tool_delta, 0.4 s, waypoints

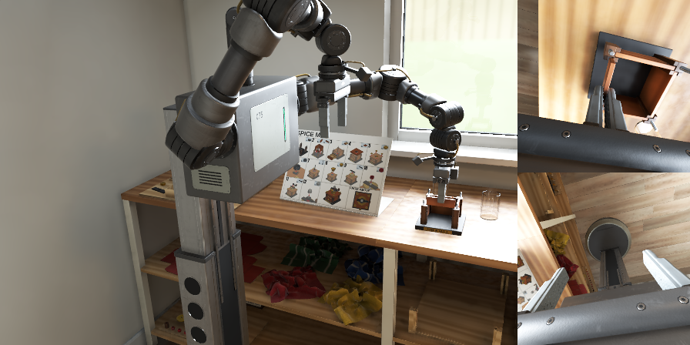R 167 287 1145, 0 100 0, -48 0 -88, 110. L 573 639 1478, 0 100 0, 47 0 88, 5. Base. Camera 755, -2 33 95, 100 6 0

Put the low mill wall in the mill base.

R500500500 L500500508500500500495 B500500500
